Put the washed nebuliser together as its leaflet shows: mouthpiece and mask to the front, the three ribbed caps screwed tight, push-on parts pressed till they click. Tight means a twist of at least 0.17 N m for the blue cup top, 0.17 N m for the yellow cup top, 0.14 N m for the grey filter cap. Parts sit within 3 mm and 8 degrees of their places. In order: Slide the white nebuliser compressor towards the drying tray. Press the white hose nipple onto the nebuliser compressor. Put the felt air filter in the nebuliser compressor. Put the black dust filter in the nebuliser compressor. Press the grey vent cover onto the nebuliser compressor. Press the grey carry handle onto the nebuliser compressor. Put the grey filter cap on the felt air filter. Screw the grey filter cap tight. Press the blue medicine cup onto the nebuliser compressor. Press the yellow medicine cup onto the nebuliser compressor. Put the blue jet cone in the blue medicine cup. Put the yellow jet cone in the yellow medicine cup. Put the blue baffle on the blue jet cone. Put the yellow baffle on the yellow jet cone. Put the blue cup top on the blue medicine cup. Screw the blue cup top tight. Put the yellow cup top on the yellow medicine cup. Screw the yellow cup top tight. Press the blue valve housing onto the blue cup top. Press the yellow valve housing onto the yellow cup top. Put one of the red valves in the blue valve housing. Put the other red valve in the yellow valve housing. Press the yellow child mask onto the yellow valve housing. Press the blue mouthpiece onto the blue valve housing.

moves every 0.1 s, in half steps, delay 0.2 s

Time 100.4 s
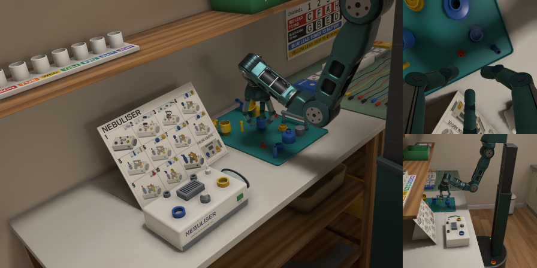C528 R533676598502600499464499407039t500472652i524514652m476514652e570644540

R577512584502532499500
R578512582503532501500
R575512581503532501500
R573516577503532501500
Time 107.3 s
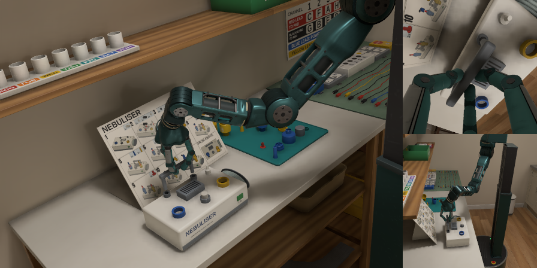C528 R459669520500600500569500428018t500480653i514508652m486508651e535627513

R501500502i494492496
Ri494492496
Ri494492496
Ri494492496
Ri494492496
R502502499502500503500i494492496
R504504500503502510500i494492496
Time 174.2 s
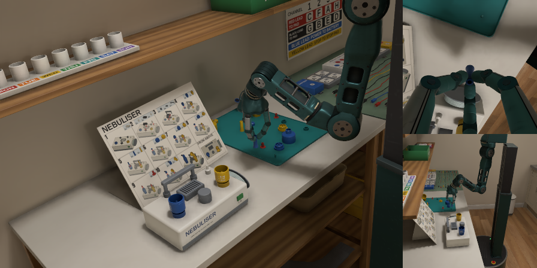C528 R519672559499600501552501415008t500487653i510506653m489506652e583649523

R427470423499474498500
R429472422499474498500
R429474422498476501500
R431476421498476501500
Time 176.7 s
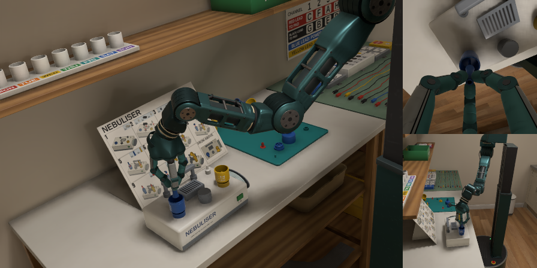C528 R459662488500600500597500476008t500487653i510506652m489506652e536626502

R500518500
R500518500
R500518500
R500522500
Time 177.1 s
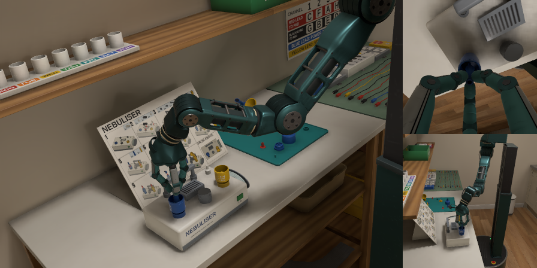C528 R459666488499600500597501476008t500487653i510506653m489506652e537627502

R500520500
R500516500
hold
R501504502
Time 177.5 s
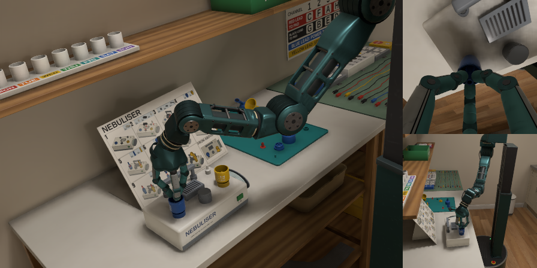C528 R458671488499600500597501476008t500487653i510506653m489506652e538628503

hold
hold
Rt500507497i492495496m507495496
R500502500t500502499i497498499m503498499
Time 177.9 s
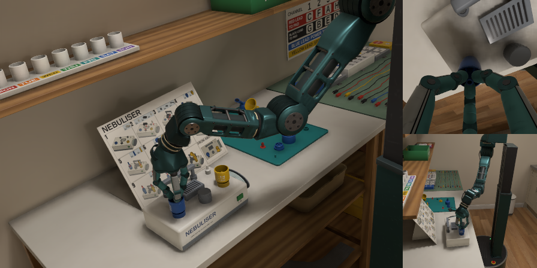C528 R458671488499600500597501476008t500487653i510506653m489506652e538628503

Rt500499500i501500500m499500500
Rt500499500i501501500m499501500
Rt500498500i502501500m498501500
Rt500498500i502501500m498501500
Rt500494500i506503500m495503500
Rt500494500i506504500m494503500
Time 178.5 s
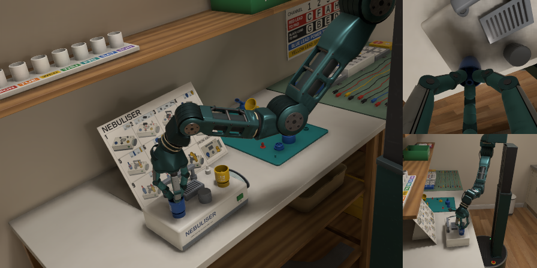C528 R458671488499600500597501476012t500485653i512507653m488507652e538628503

Rt500493500i507504500m494504500
R500496500i507504501m494503501
R500482500t500494501m495503501
R500466504500502500500t500497501i503502501m497502501
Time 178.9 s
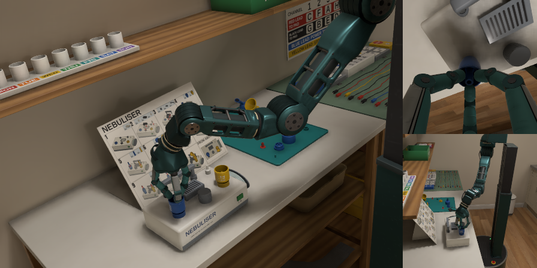C528 R459671488499600500597501476019t500482651i515509651m484509651e538628503

R505452523502506499500t500504499i495497498m505497498
R513452548502512499500t500500501i500500501m500500501
R522470578501520497500t500501500i499500500m501500500
R528492600500526496500t500499501i501501501m499501501
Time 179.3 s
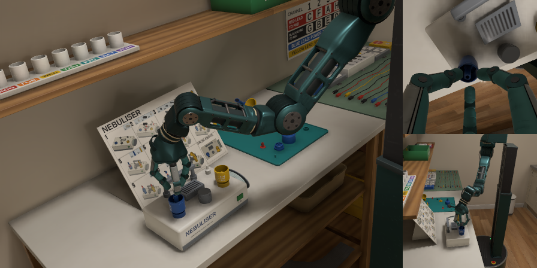C528 R459664491499600500596501474023t500480652i517510651m483510651e537628503

R531506612500528496500
R531510612499528498500
R532512610500528500500
R532514610502528499500
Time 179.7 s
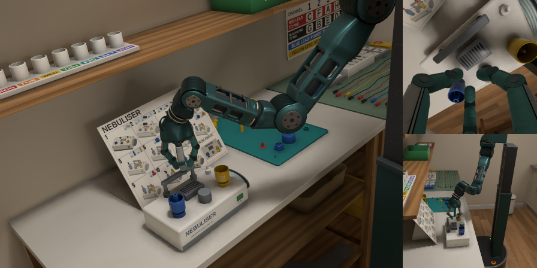C528 R466662515501600499589499454025t500479653i518510652m482510652e541632514

R533514609501528497500
R534514610499528498500
R536516609500526500500
R536516609502526499500
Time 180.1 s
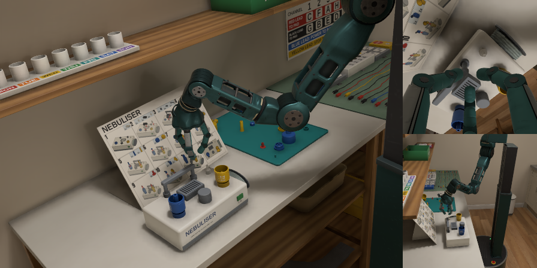C528 R472665535501600499579498439025t500479653i518510652m482510652e544635521

R538516608501526497500
R537518606501528497500
R537518606503528498500
R538518608503526498500
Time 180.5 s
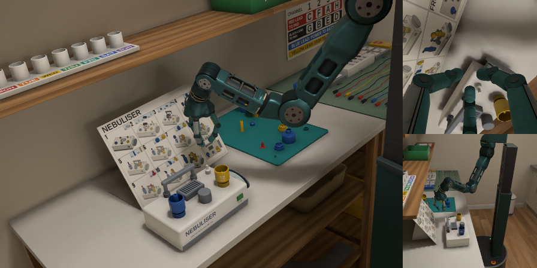C528 R480668558502600498566497425025t500479653i518510652m482510652e549637530

R538518608502526496500
R537520606502526496500
R540520604503526498500
R542520603502526499500
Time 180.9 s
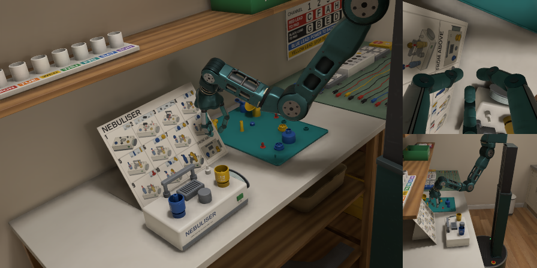C528 R488672581504600499549497413025t500479653i518510652m482510652e551636538

R545520604502526499500
R545520604502524499500
R547520605503524501500
R548520602503522501500
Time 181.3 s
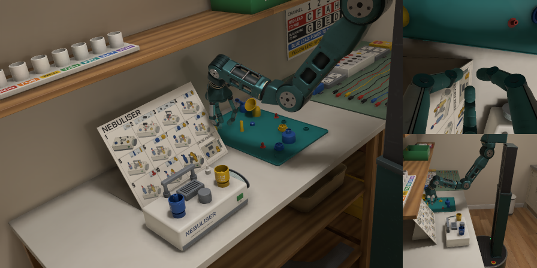C528 R498678606505600498530497405025t500479653i518510652m482510652e552633551

R550522598504522502500
R549524592503520505500
R543528579503516505500
R533532562503514505500
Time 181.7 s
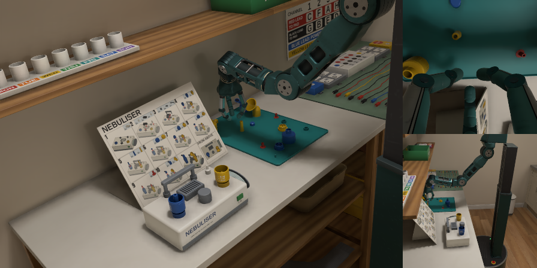C528 R509682627503600499514498401025t500479653i518510652m482510652e554628561

R520534537502508503500
R510530517502504503500
R501516506
hold
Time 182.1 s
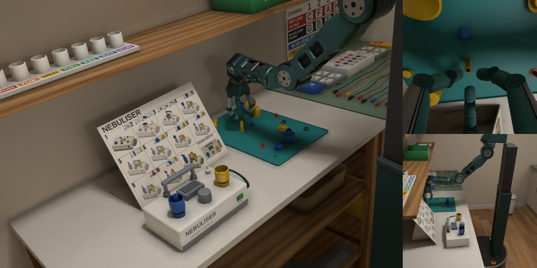C528 R514688636500600499508499400025t500479653i518510652m482510652e555625566

hold
hold
R500510500499500498500
R500518500
R500522500
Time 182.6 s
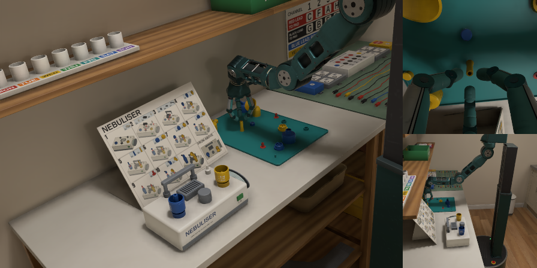C528 R514690636500600500507500400025t500479653i518510652m482510652e556625567

R500522500t500504500i498499500m502499500
R500516500t500506500i496498500m504498500
R500512500t500506500i496498500m504498500
Rt500506500i496497500m504497500
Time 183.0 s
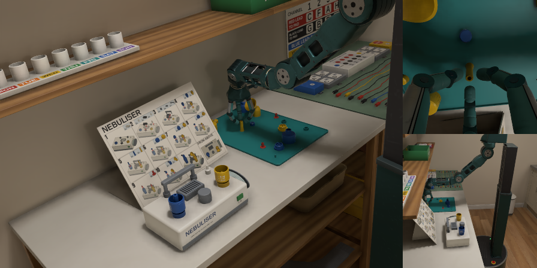C528 R514694636500600500507500400024t500480653i518510652m482510652e555624568

Rt500506500i496497500m504497500
Rt500506500i496497500m504497500
Rt500502500i498499500m505497500
Rt500504497i496497497m504498497
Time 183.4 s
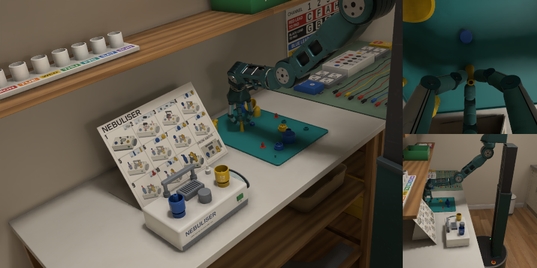C528 R514695636500600500507500400011t500488653i513507653m487507653e554623568

Rt500507496i491495495m508495495
R500498500
R500484500
R500468500
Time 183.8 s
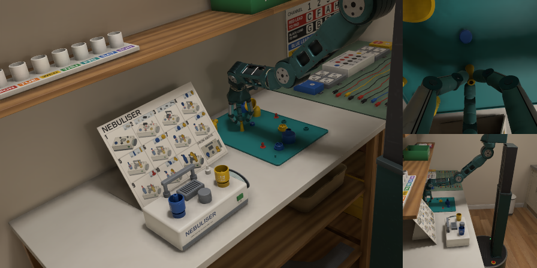C528 R514696636500600500507500400009t500489653i512507652m488507652e555623568

R497450495t500506497
R493438485501498497500
R484436458500494496500t500507496i491495495m509495495
R473442432499490494500t500508496i490494494m510494494
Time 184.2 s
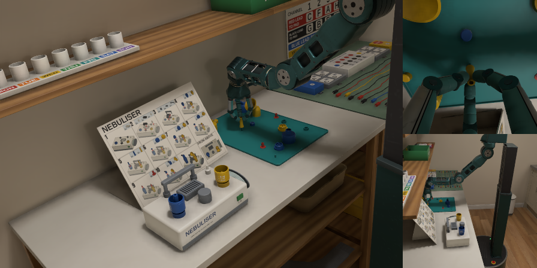C528 R513688636500600500507500400009t500490653i512507652m488507652e555626566

R469456411499486494500i489494494m511494494
R469464402497484495500t500508496
R469472399496484498500m511494494
R472474400497482499500
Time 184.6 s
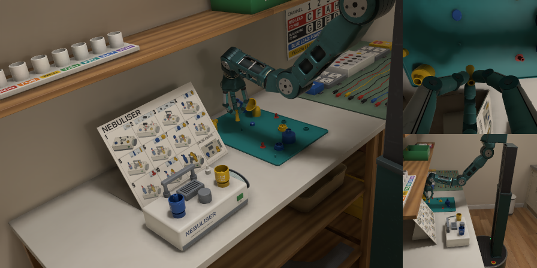C528 R508676621504600500515500401008t500490652i512507652m488507652e554631556

R475476398497480499500
R477474397497478502500
R479474396497478502500
R481476395497478502500
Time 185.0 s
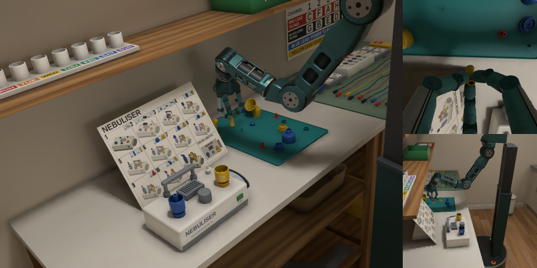C528 R503671602505600500527498404008t500490652i512507652m488507652e555636548

R482478397498478501500
R482478397499478503500
R483480395499478503500
R485480394499478503500
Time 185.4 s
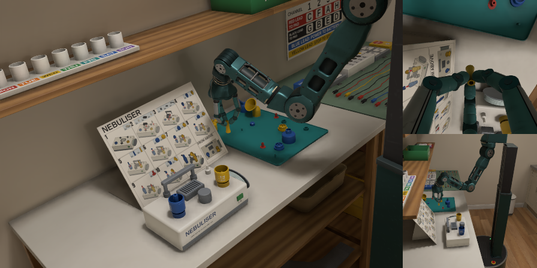C528 R499666580503600499542498409008t500490652i512507652m488507652e556639538

R486480396498476501500
R487480393498476501500
R487482393499478503500
R488482395499478503500
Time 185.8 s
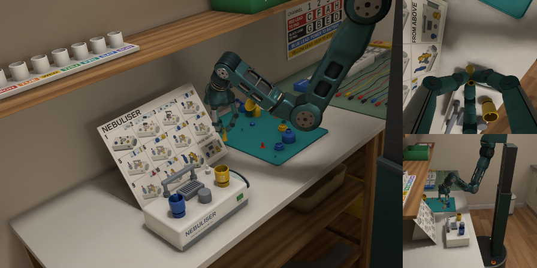C528 R495662558501600500557500418008t500490652i512507652m488507652e557642529

R489482397498476501500
R491486400500476500500
R492494414500480500500
R494506429499484498500
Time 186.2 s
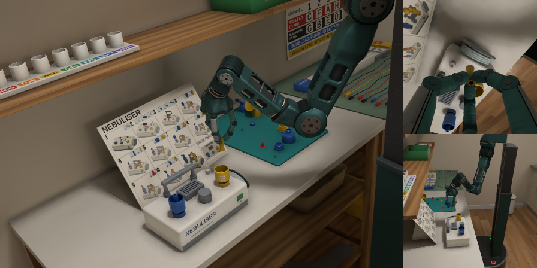C528 R492657532500600500572501430008t500490652i512507652m488507652e556642518

R495518454497488499500
R497524476
R500518493
hold
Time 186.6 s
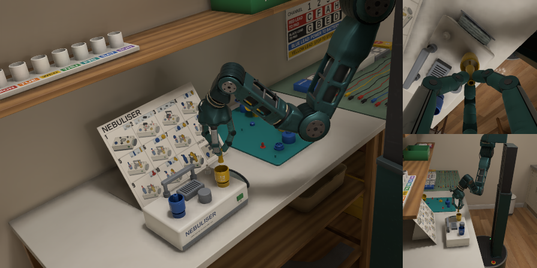C528 R491659520500600501578500438008t500490652i512507652m488507652e557642515

hold
hold
R497504502497500495500
R496508505493500492500
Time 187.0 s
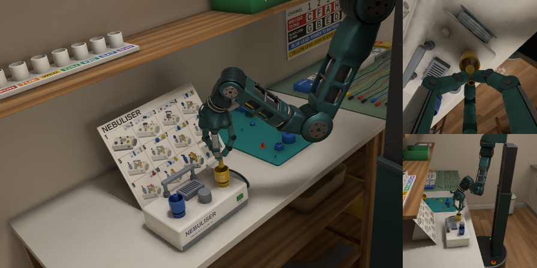C528 R491661519500600500579500438008t500490652i512507652m488507652e558642515

R496516505494500494500
R498520501
R500520500
R502516499
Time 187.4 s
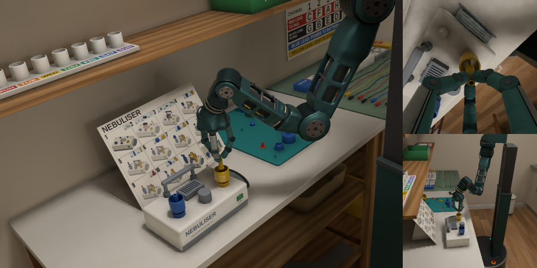C528 R490663519504600497579495438008t500490652i512507652m488507652e557642516

R500514500
R500516500
R500518500
R500520500
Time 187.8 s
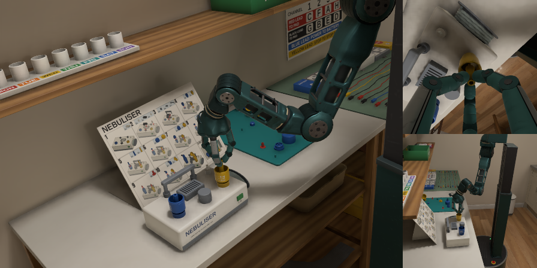C528 R490667519504600497579495438008t500490652i512507652m488507652e558643516

R500516500m512494493
R500512500
hold
R500504500
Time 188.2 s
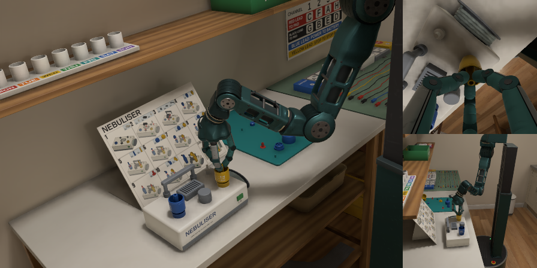C528 R490671519504600497579495438008t500490652i512507652m488507652e560643516

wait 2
Rt500506497i491496495m509496495
R501502502t500502499i497499499m503499499
Rt500499500i501500500m499500500
Rt500499500i501501500
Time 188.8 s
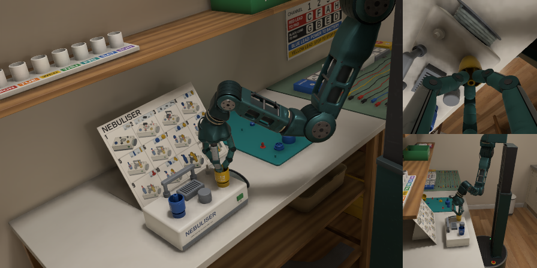C528 R490671519503600497579495438009t500489652i512507652m488507652e561644516

Rt500498500i502501500m499501500
Rt500498500i502501500m498501500
Rt500492500i505503500m495503500
Rt500491500i506503500m494503500
R500500500t500490500i507504500m494504500
R500498500t500490502i506504501m494503501
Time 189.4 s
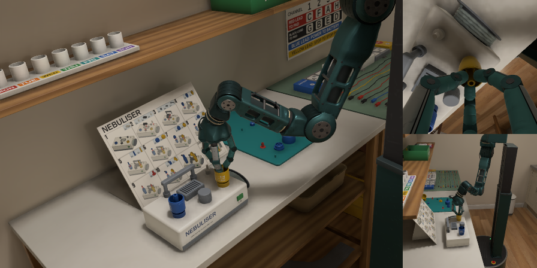C528 R491671519504600497579495438014t500487651i514508652m485508652e561644516

R498484501i506503502
R497464502t500495502i502501501m499501501
R495442510500502500500t500504499i495497498m506497498
R494428520504506502500t500509497i489494496m511494496
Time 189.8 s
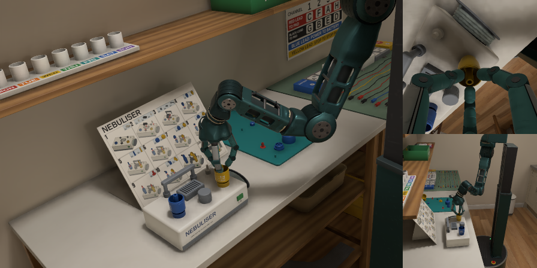C528 R491670519504600497579495438028t500479652i520511652m480511652e560643516

R490422546506512506500t500500501i500500501m499500500
R487422567507518508500t500498501i502501501m498501501
R484422578505520509500t500495501i505503502m495503502
R485420579506520510500t500496500i504502501m496502501
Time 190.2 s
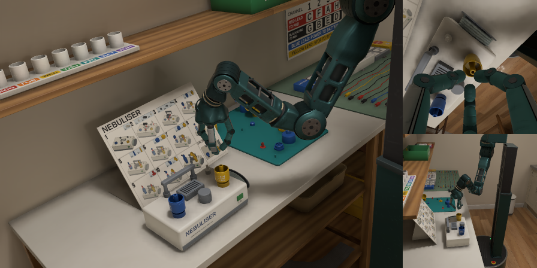C528 R489656524501600499576498435015t500483651i514508650m487508650e553640517

R487416578507520512500t500496501i504502501m496503501
R489414574507518515500
R493412572507516519500t500498500
R495412573509518523500
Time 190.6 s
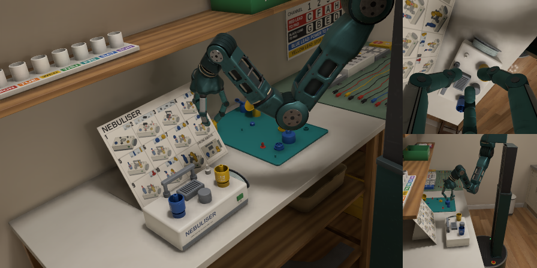C528 R486639541494600503565507424029t500477652i520511652m481511652e543634523

R497412572509518527500
R496414570510516531500
R498420567511514533500
R499428559513514532500
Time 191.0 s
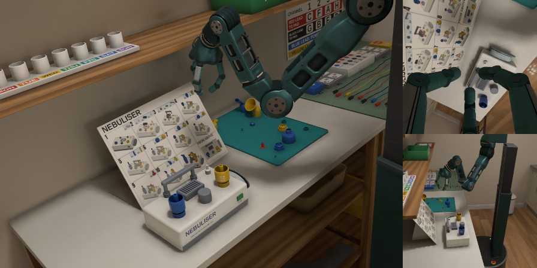C528 R484620556478597510553521418032t500475652i521512653m479512652e535627530

R500438549510512529500
R501450539508508525500
R501462528507506519500
R500476519506504513500
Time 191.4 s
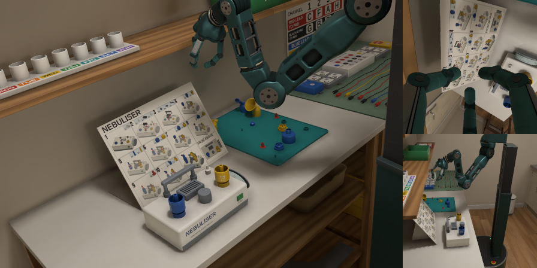C528 R483605569458588521538538415032t500475652i521512653m479512652e533623537

R501488509502502508500
hold
hold
hold
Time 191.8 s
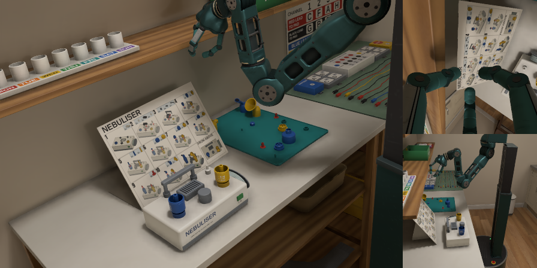C528 R483598574449582525531544416032t500475652i521512653m479512652e533623539

R500502500
R500508500e500508500
R500518500e500518500
R500528500e500528500
R500536500e500536500
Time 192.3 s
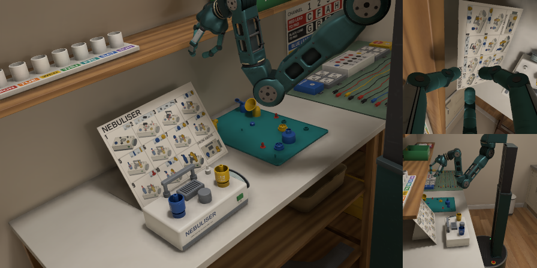C528 R483600574449582525531545416032t500475652i521512653m479512652e534625539

R500542500e502542499
R500550500e506548499
R500548500e505548497
R500546500e503546498
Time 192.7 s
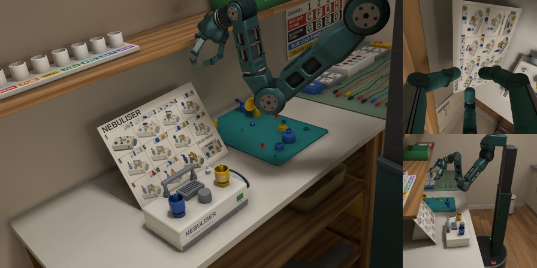C528 R483607574450583525531544416032t500475652i521512653m479512652e534631539

R500542500e500542500
R500542500e500542500
R500538500e498540501
R500540500e500540500
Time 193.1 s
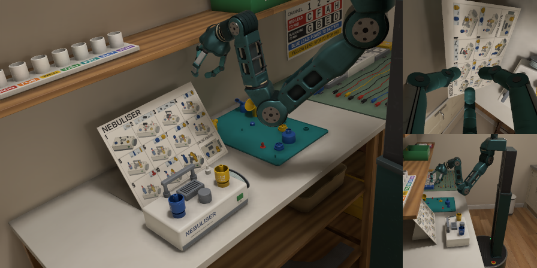C528 R483617574449582525531545416032t500475652i521512653m479512652e535641539

R500540500e500540500
R500540500e500540500
R500538500e498538501
R500538500e498540501
